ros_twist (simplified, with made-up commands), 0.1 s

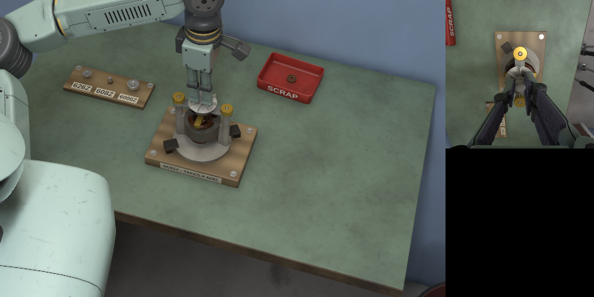R 630 -255 177, 1 -1 -100, -98 21 -1, 15. Base. Camera -308 -344 1166, 63 3 -78, 8 -100 3

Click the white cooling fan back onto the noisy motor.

twist: {linear: {x: 0.000, y: 0.000, z: -0.026}, angular: {x: 0.00, y: 0.00, z: 0.00}}
gripper: {position: 0.000}
cmd_vel: {linear: {x: 0.000, y: 0.000}, angular: {z: 0.00}}
